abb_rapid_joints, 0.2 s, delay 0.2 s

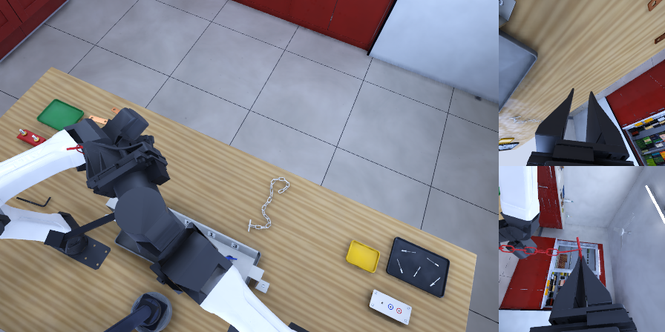R joints 76 -7 73 22 113 70, 188 115 1319, 59 81 4, -28 16 94, 2. L joints 21 -14 117 54 94 -38, 328 240 932, 40 -8 -91, 78 55 30, 27. Camera 54 -198 1788, 42 14 -90, 42 -90 6
T_ROB_R: MoveAbsJ [76.4,-7.0,72.5,22.1,112.6,70.1], vmax, fine, tool0;
T_ROB_R: g_MoveTo 2.4;
T_ROB_L: MoveAbsJ [20.6,-14.5,116.7,54.0,93.9,-37.6], vmax, fine, tool0;
T_ROB_L: g_MoveTo 27.4;

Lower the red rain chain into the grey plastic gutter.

T_ROB_R: MoveAbsJ [76.4,-8.8,77.0,18.9,112.6,70.1], vmax, fine, tool0;
T_ROB_R: g_MoveTo 0.0;
